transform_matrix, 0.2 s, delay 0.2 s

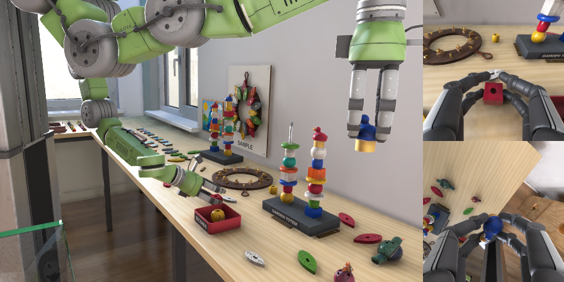R 602 -450 1108, 0 0 -100, -51 -86 0, 17, tips 18 -15 144, 18 18 145, -18 13 144, -18 -17 145. L 451 90 793, 81 30 -50, 34 -94 0, 13, tips 18 16 145, 18 -13 144, -18 -22 146, -18 23 146. Base. Camera 325 -881 1191, 10 97 -22, 99 -11 1
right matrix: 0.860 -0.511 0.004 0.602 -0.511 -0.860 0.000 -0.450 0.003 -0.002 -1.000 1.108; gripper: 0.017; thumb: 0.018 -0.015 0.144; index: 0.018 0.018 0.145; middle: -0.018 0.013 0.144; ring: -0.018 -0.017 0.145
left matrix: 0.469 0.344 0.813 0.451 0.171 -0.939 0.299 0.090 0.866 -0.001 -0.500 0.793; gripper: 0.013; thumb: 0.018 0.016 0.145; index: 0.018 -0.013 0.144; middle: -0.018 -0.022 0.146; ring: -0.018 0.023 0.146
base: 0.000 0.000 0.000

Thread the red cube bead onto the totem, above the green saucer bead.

right matrix: 0.860 -0.511 0.003 0.602 -0.511 -0.860 0.001 -0.450 0.003 -0.002 -1.000 1.109; gripper: 0.002; thumb: 0.018 -0.009 0.142; index: 0.019 0.001 0.138; middle: -0.017 0.007 0.142; ring: -0.017 -0.002 0.139
left matrix: 0.469 0.344 0.813 0.451 0.172 -0.939 0.298 0.090 0.866 0.000 -0.500 0.802; gripper: 0.009; thumb: 0.018 0.014 0.144; index: 0.018 -0.011 0.142; middle: -0.018 -0.011 0.142; ring: -0.018 0.011 0.142
